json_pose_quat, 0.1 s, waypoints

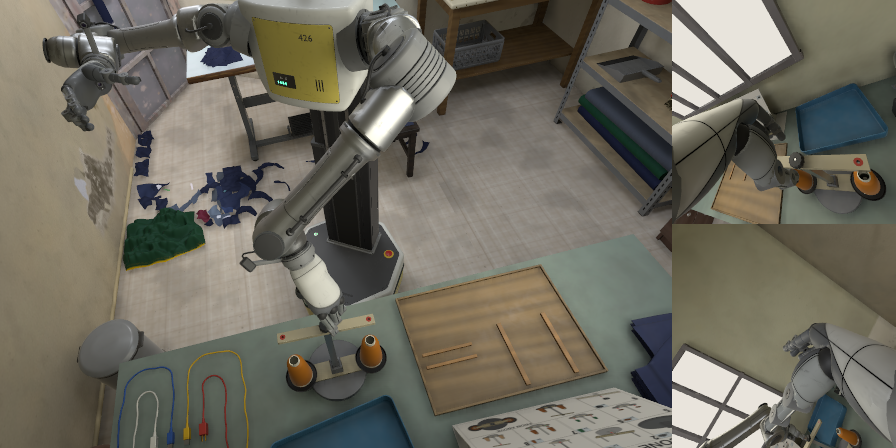R 533 -183 700, 23 97 8, 97 -22 -5, 104, tips 9 -10 133, 25 112 135, 7 113 135, -11 113 131. L 674 273 339, 0 0 -100, -49 -87 0, 34, tips 13 -16 134, 16 -86 136, 7 -47 80, -11 -43 71. Base. Camera 965 495 1104, -54 -29 -79, -37 92 -9
{"right": {"position": [0.533, -0.183, 0.700], "rotation": [0.471, -0.543, -0.408, -0.563], "gripper": 0.104, "thumb": [0.009, -0.010, 0.133], "index": [0.025, 0.112, 0.135], "middle": [0.007, 0.113, 0.135], "ring": [-0.011, 0.113, 0.131]}, "left": {"position": [0.674, 0.273, 0.339], "rotation": [0.002, -0.968, 0.252, 0.001], "gripper": 0.034, "thumb": [0.013, -0.016, 0.134], "index": [0.016, -0.086, 0.136], "middle": [0.007, -0.047, 0.080], "ring": [-0.011, -0.043, 0.071]}, "base": [0.000, 0.000, 0.000]}

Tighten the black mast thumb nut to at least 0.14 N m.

{"right": {"position": [0.533, -0.184, 0.700], "rotation": [0.470, -0.543, -0.409, -0.563]}, "left": {"position": [0.674, 0.273, 0.376], "gripper": 0.035}}
